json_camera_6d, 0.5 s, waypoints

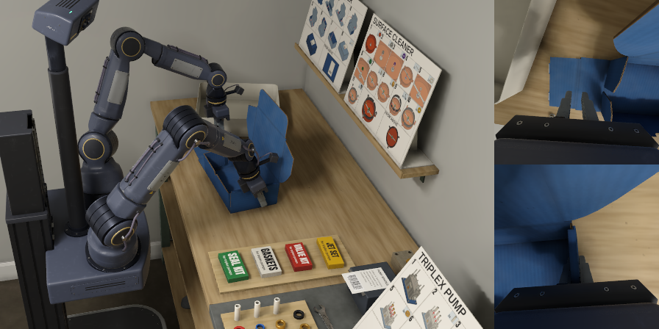R 48 118 2066, 31 72 62, 37 52 -77, 9. L -97 -113 2273, 5 82 57, 37 51 -77, 18. Base. Camera 2102, 4 -84 -54
{"right": {"position": [0.048, 0.118, 2.066], "rotation": [0.879, -0.465, 0.105, 0.366, 0.517, -0.774], "gripper": 0.009}, "left": {"position": [-0.097, -0.113, 2.273], "rotation": [0.926, -0.249, 0.283, 0.374, 0.512, -0.773], "gripper": 0.018}, "base": [0.000, 0.000, 0.000]}

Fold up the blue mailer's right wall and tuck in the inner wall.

{"right": {"position": [0.058, 0.140, 2.032], "rotation": [0.873, -0.476, 0.102, 0.372, 0.517, -0.771], "gripper": 0.008}, "left": {"position": [-0.123, -0.081, 2.351], "rotation": [0.927, -0.178, 0.329, 0.373, 0.513, -0.773], "gripper": 0.012}, "base": [0.001, 0.001, 0.000]}
